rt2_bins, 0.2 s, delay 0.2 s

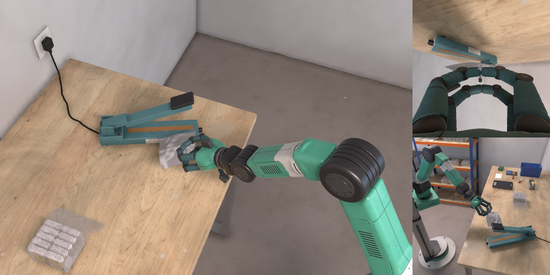R 360 -606 130, 38 -76 -52, 89 45 0, 0, tips 19 -7 130, 18 7 130, -18 5 132, -18 -5 132. Camera 648 129 1214, -27 -55 -79, -91 41 2

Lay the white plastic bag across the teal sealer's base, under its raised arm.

0 128 128 128 128 128 128 255 128 128 128 128 128 128 128 128 128 128 128 128
